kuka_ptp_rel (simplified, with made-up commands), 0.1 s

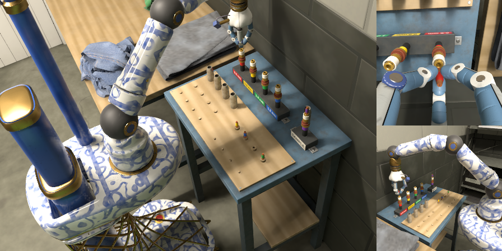R joints -20 43 2 64 -2 73 -35, 596 213 155, 0 0 -100, 53 85 0, 5, tips 0 -11 146, 9 5 146, -9 5 146. Torso joints 498. Base. Camera 1 -877 1101, 19 65 -74, 89 -43 -14

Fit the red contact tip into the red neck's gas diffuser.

PTP_REL {A1 0.02, A2 -0.05, A3 0.00, A4 0.44, A5 -0.01, A6 -0.39, A7 0.00}
GRIP(0.0)
